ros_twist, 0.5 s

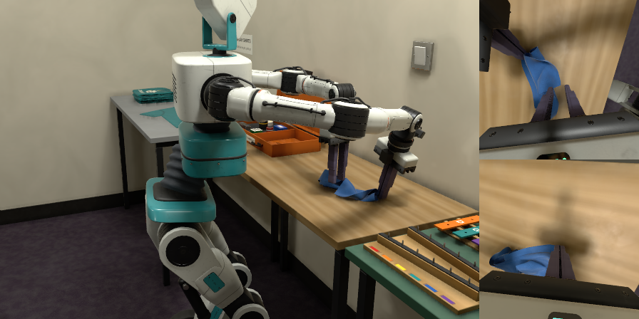R 537 -171 19, -8 28 -96, 26 -92 -29, 2. L 409 -119 62, -1 0 -100, -89 -46 0, 30. Base. Camera -155 -1478 576, 18 94 -30, 98 -19 -1

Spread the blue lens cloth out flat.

right_twist: {linear: {x: 0.001, y: -0.001, z: 0.002}, angular: {x: 0.04, y: 0.03, z: -0.05}}
right_gripper: {position: 0.000}
left_twist: {linear: {x: 0.004, y: -0.012, z: -0.072}, angular: {x: 0.00, y: 0.00, z: 0.02}}
left_gripper: {position: 0.030}
cmd_vel: {linear: {x: 0.000, y: 0.000}, angular: {z: 0.000}}
